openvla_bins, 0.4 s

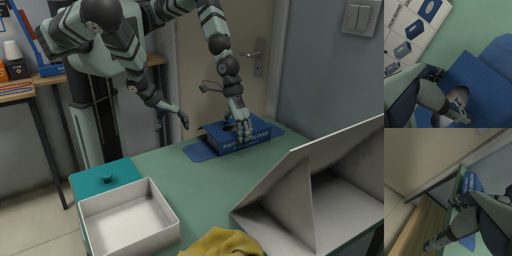R -71 -2 1009, 6 91 40, 97 -15 21, 81, tips 13 -11 103, 17 89 104, 3 90 105, -11 90 102. L 132 9 928, -6 75 66, -46 -61 65, 81, tips 12 11 103, 18 -89 104, 3 -89 105, -10 -90 103. Base. Camera 516, -4 -87 -48

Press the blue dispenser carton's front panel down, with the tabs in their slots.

179 117 163 116 122 118 255 128 128 128 128 128 128 128 128 128 128 128 128 129 128 129 127 129 127 255 129 128 128 128 128 128 128 128 128 128 128 128 128 128 128
